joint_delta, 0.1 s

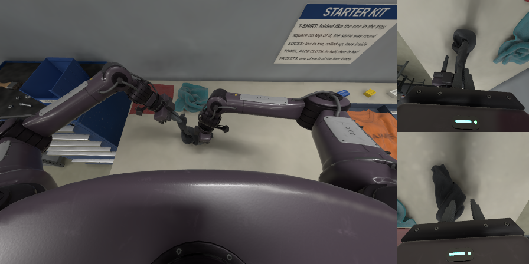R joints 68 25 -95 98 -67 -18 67, 399 -8 79, 0 19 -98, -100 -1 0, 36. L joints 54 51 -61 108 -72 0 49, 445 89 199, 0 -54 -84, 100 2 -1, 4. Torso joints 844. Base. Head 0 63. Camera 120 1 715, 45 0 -89, 0 -100 0

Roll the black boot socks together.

R479459482448515482489500 L500500500500500500500502 B500500500 E500500
